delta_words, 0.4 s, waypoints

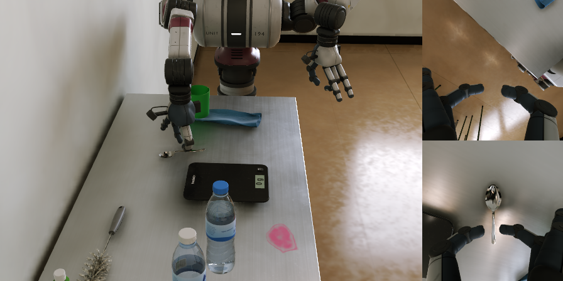R -91 818 1350, 0 100 1, -39 -1 92, 23, tips 0 -22 129, 23 103 129, 0 18 130, -23 100 132. L 342 740 1568, -1 100 1, -52 -1 85, 27, tips 0 23 129, 23 -102 129, 0 -22 130, -23 -103 129. Camera 1748, -1 51 86, 100 1 0

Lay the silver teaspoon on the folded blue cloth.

R left 5 down 23 near 2 cw 3 close 1t500502500i500500501m500501500r500502498 L right 0 open 1t500500500i500500500m500500500r500500500
